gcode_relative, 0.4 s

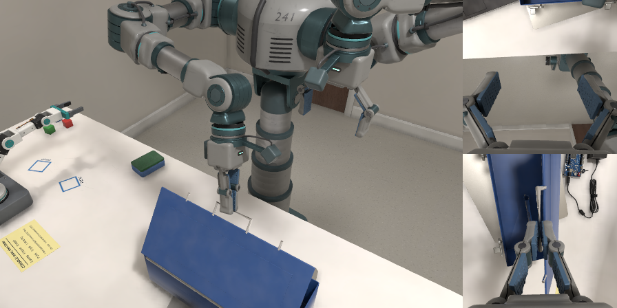R 458 200 275, 28 24 -93, 94 9 31, 5. L 321 318 447, 0 0 -100, 0 -100 0, 96. Camera 838 530 795, -60 -51 -62, -65 76 0

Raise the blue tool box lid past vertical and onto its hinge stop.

T1 G91 G1 X61.6 Y6.6 Z24.8 A0.3 B-4.2 C0.1 S0.0
T2 G91 G1 X0.0 Y0.1 Z0.0
